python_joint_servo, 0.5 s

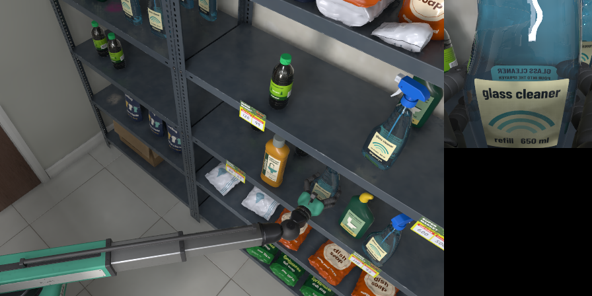R joints 84 214 244 90 -39 0, 320 -1108 113, 71 -71 0, -71 -71 0, 71, tips 19 -46 146, 18 41 145, -18 41 145, -18 -40 145. Torso joints 669. Camera -386 -660 1275, 61 -4 -79, -6 -100 1
arm.servo_j([1.469, 0.214, 0.244, 1.574, -0.683, -0.001])
arm.gripper.move(0.071)
arm.move_thumb(0.019, -0.046, 0.146)
arm.move_index(0.018, 0.041, 0.145)
arm.move_middle(-0.018, 0.041, 0.145)
arm.move_ring(-0.018, -0.040, 0.145)
torso.move(0.669)

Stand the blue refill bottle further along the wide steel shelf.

arm.servo_j([1.466, 0.216, 0.246, 1.572, -0.679, -0.001])
arm.gripper.move(0.056)
arm.move_thumb(0.019, -0.014, 0.140)
arm.move_index(0.019, -0.005, 0.131)
arm.move_middle(-0.017, -0.005, 0.132)
arm.move_ring(-0.017, 0.002, 0.133)
